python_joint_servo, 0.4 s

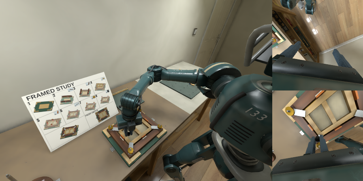R joints 81 25 -84 92 -98 93 138, 476 -80 910, 0 -2 -100, -95 -31 1, 15. L joints -19 123 29 124 120 -78 44, 348 290 1056, 0 0 -100, 0 100 0, 110. Torso joints 379. Base. Camera 482 296 1432, -6 -82 -57, -100 3 6
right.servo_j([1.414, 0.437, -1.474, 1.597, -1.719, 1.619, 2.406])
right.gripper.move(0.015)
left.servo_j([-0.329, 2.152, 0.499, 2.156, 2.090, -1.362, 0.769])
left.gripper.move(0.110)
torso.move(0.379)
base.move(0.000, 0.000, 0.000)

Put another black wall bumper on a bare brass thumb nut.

right.servo_j([1.403, 0.300, -1.490, 1.532, -1.734, 1.602, 2.350])
right.gripper.move(0.006)
